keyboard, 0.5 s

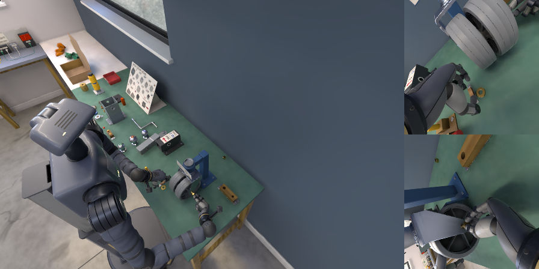R -57 1098 477, -65 0 76, 44 82 37, 2, tips 15 38 125, 24 55 126, 6 55 125, -10 40 66, -22 39 59. L -265 1130 575, 0 100 0, -83 0 -56, 24, tips 16 -20 106, 16 -74 107, 6 -43 74, -10 -40 66, -22 -39 60. Base. Camera 1178, -1 76 65, 100 2 0

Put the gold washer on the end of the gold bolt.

R> a7 w9
